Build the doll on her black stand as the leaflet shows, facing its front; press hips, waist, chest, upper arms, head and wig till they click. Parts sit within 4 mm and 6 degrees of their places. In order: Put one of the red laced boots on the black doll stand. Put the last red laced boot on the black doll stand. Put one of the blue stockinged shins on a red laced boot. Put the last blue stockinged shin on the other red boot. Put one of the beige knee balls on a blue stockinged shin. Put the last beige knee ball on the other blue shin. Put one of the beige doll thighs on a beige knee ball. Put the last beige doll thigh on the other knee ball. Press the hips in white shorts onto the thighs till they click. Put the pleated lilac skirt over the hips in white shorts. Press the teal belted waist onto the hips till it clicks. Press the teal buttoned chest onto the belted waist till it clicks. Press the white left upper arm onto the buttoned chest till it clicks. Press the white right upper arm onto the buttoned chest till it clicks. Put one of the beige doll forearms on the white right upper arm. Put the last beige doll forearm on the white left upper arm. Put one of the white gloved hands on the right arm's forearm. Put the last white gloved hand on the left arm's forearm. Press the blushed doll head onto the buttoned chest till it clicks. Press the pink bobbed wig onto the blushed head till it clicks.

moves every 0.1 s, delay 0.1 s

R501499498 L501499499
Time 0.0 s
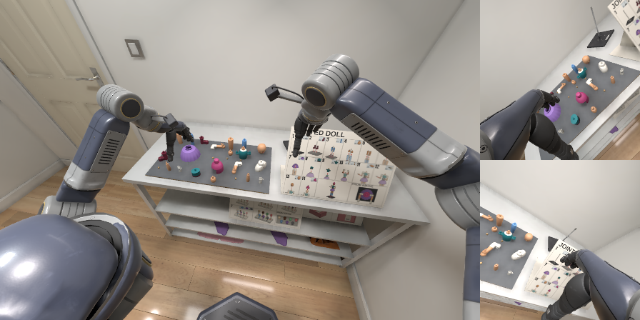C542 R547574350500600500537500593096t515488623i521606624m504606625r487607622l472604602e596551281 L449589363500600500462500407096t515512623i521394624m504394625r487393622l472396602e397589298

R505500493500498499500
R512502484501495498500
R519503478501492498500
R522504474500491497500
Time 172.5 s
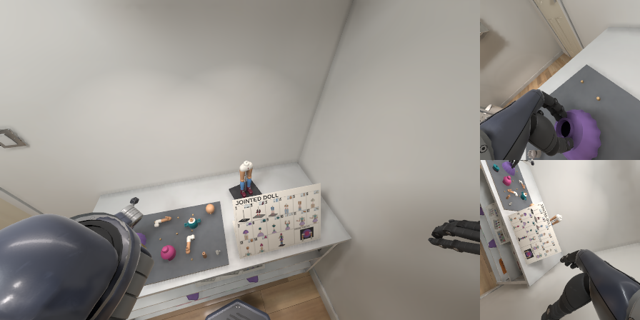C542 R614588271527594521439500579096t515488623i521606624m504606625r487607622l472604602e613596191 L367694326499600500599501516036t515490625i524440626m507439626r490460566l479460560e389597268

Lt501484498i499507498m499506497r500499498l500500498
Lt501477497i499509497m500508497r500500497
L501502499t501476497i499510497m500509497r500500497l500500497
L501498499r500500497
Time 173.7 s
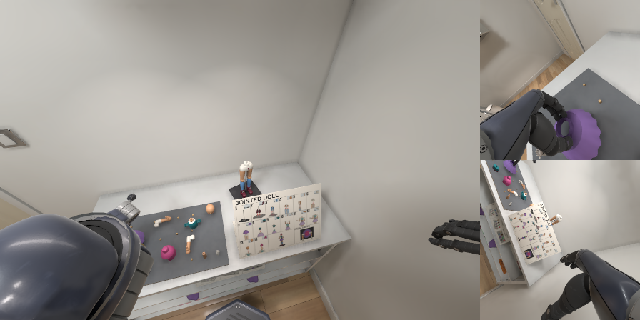C542 R614588271527594521439500579096t515488623i521606624m504606625r487607622l472604602e613596191 L368687326500600500599500516034t514488625i524440625m506439626r490459558l479459552e388593265

hold
L505495502
L514489507r499498499e498495507
L524483513500502500500
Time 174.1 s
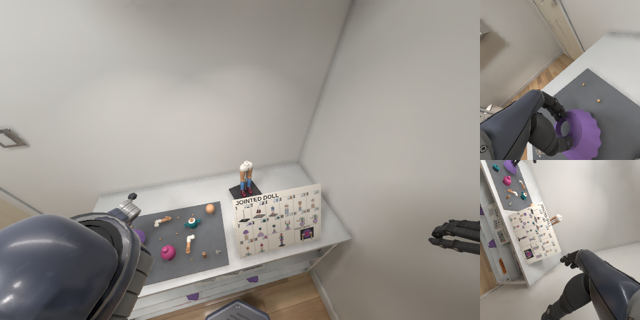C542 R614588271527594521439500579096t515488623i521606624m504606625r487607622l472604602e613596191 L371685327500600500599500516034t514488625i524440625m506439626r490458556l478458551e387592266

R500500499 L533479519500505500500
L539477522500507500500
L542476524500510500500t502482498i498509498m500508497e501494522
L542476524500512500500t502480497i498509497m500509496e501492524
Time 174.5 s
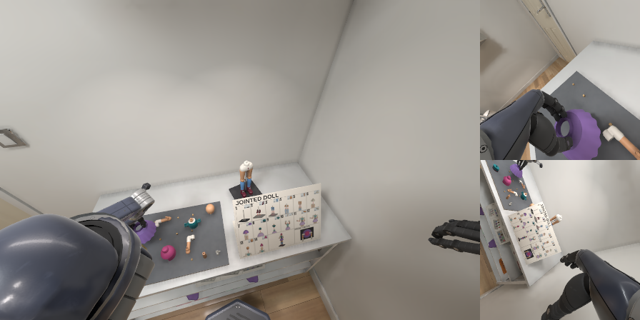C542 R614588271527594521439500579096t515488623i521606624m504606625r487607622l472604602e613596191 L387675337500600500600500505034t515488625i524440626m506439626r490457556l478458551e387590273

L542476523500512500500t502478497i498510497m500510496e503493525
L543477523500512500500t501484498i498508497m500507497e505494526
L542477523500512500500e507494528
L542477524500512500500e509494530
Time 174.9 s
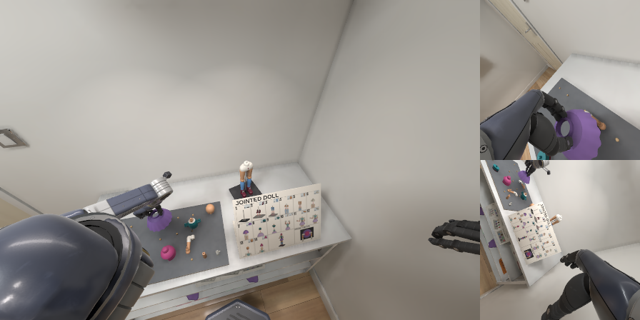C542 R614588270527594521439500579096t515488623i521606624m504606625r487607622l472604602e613596191 L406665347499600500599500486034t515488625i524440626m507439626r490457556l478458551e390587285

L543477524500512499500e511495530
L543477524500512499500m499507497e513494531
L542477524500513500500e515492532
L543478523500513500500e518493532
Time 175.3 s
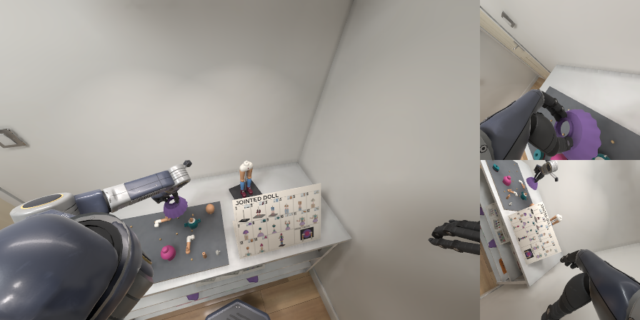C542 R614588270527594521439500579096t515488623i521606624m504606625r487607622l472604602e613596191 L426655358500600499595500467034t515488624i524440626m506439626r490457556l478458551e395584299

L543478524500512500500e520492532
L543478524500512500500e522491531
L542478524500512500500e524489530
L543479524500513499500
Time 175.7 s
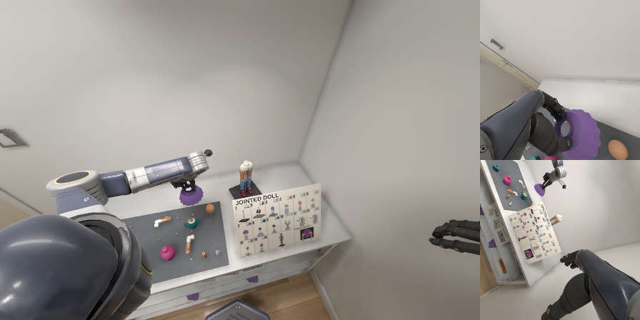C542 R614588270527594521439500579096t515488623i521606624m504606625r487607622l472604602e613596191 L445645369499600499587500450034t515488624i524440626m506439626r490457556l478458551e405580312

L543479524500513500500
L543479524500512500500
L543479524500512500500e530488523
L543480524500513500500e530485521
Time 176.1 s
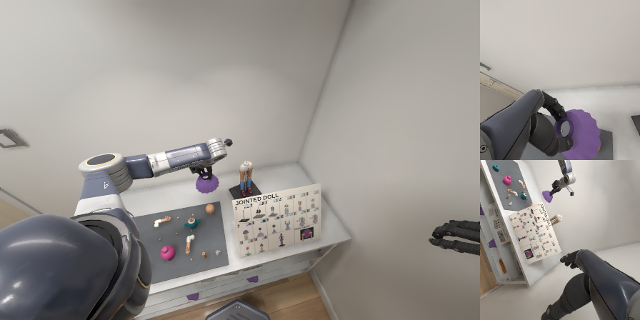C542 R614588270527594521439500579096t515488623i521606624m504606625r487607622l472604602e612596190 L465636379499600498576500435034t515488624i524440626m506439626r490457556l478458551e418576323

L544480525501513499500e532487519
L544480524501513499500t501483498e534490517
L543481524500513500500e536491515
L543483525500512500500t501481498i498509497m500508497e538490513
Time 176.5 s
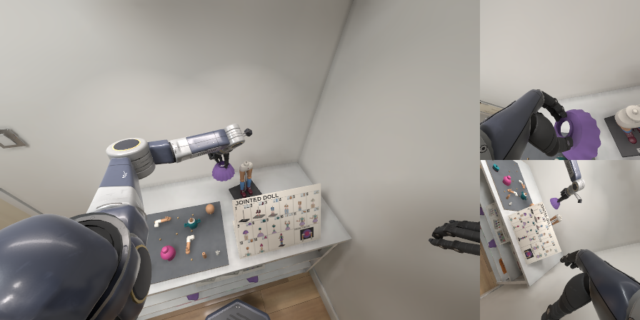C542 R614588270527594521439500579096t515488623i521606624m504606625r487607622l472604602e612596190 L485628391498600498561500421034t515488625i524440626m506439626r490457556l478458551e433570331

L544484525501512500500t501483498i499508497e540491511
L541487523501511500500t501481498i498509497e539492508
L536492520t501479497i498510497m499509496
L528498516501502499500t501478497
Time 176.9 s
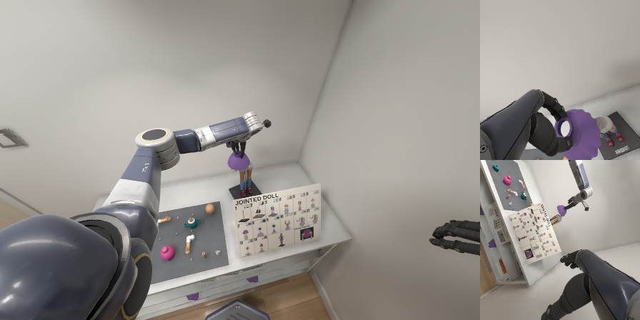C542 R614588270527594521439500579096t515488623i521606624m504606625r487607622l472604602e612596190 L503622401498600498549500413034t515488625i524440626m507439626r490457556l478458551e451566334

L519505510
L509508505
L502504502501500500500t501481498i499509497
Lt501484498i499508497m500507497
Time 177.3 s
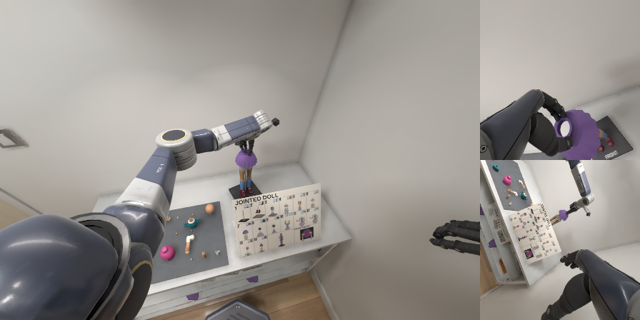C542 R614588270527594521439500579096t515488623i521606624m504606625r487607622l472604602e612596190 L509624404498600499548500412033t515488625i524440626m506439626r490457556l478458551e459568334

hold
hold
hold
hold
hold
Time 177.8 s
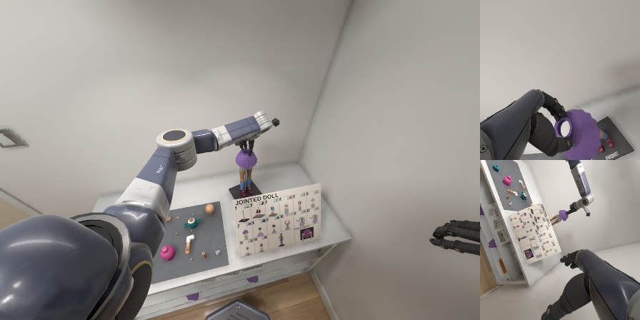C542 R614588270527594521439500579096t515488623i521606624m504606625r487607622l472604602e612596190 L509624404498600499548500412034t515488624i524441626m507439626r490457556l478458551e458568334

hold
L498499498
hold
L498499499
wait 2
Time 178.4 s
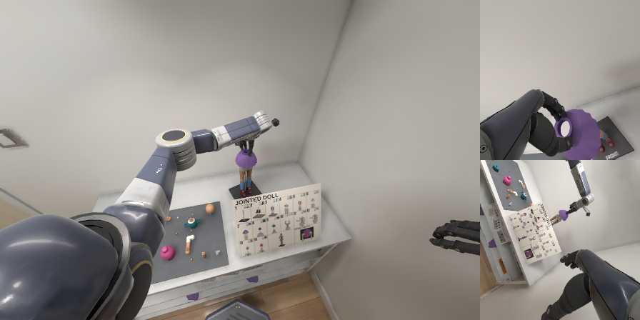C542 R614588270527594521439500579096t515488623i521606624m504606625r487607622l472604602e612596190 L509624404498600499548500412034t515488624i524441626m507439626r490457556l478458551e458568334

L498506499500500499500
L498513499501500498500
L498519499
L499524499
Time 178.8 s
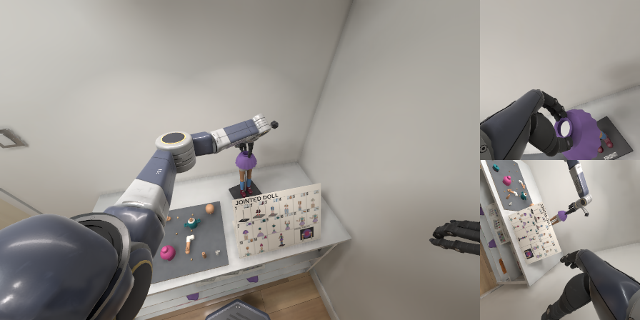C542 R614588270527594521439500579096t515488623i521606624m504606625r487607622l472604602e612596190 L509630404500600500548500413034t515488624i524441626m507439626r490457556l478458551e457571334

L500526499
L499524499e506509498
L499519499
L499514499t501483498
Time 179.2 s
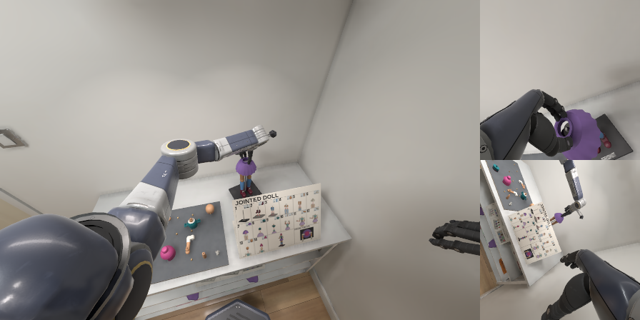C542 R614589270527594521439500579096t515488623i521606624m504606625r487607622l472604602e612596190 L509641404500600500548500412034t515489624i524441626m507439626r490457556l478458551e459576333

L499511498
L498508499t501483498
hold
Lt501481498
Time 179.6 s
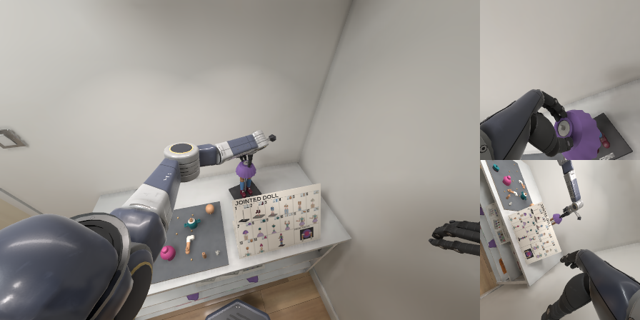C542 R614589270527594521439500579096t515488623i521606624m504606625r487607622l472604602e612596191 L509644404500600500548500412034t515489624i524441625m507439625r490457556l478458551e460578333

Lt501479497i498509497m499508497
Lt501477497i498510497
Lt501483498i498507498m500506498
Lt500494500i499502499m500502499
Lt500501500i500499500m500499500
Lt500502500i500498500m500498500
Lt500503500i500496500m500496500
